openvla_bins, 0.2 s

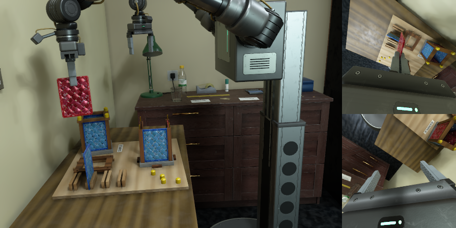R -135 -291 1415, 5 96 27, -66 23 -71, 110. L -297 -99 940, 5 96 27, -29 -24 93, 2. Base. Camera 488, -5 -96 -27

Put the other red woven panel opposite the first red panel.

128 128 128 128 128 128 255 138 119 134 130 156 136 0 128 128 128
